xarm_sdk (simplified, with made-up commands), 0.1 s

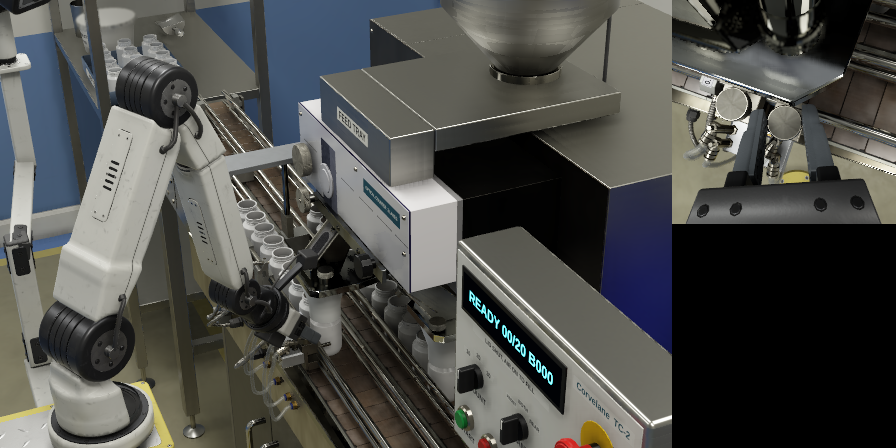R 450 161 74, 63 29 -72, 42 -91 0, 27. Camera -10 -1203 1045, 31 82 -48, 93 -37 -4
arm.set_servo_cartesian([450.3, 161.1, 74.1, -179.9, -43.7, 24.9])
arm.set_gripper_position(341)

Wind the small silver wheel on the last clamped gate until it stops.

arm.set_servo_cartesian([450.6, 162.2, 74.0, -179.9, -44.4, 25.9])
arm.set_gripper_position(466)
